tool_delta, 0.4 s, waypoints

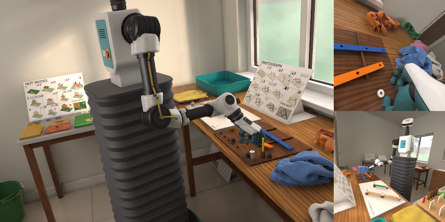R 295 591 1089, -1 100 0, 86 0 -50, 18, tips 17 24 107, 17 70 108, 6 43 74, -10 40 66, -21 39 60. Base. Camera 634, -4 34 94, 99 12 0

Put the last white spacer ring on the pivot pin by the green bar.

R501500539499500501492t500505500i500494500m500500500r500500500l500500500 B500500500
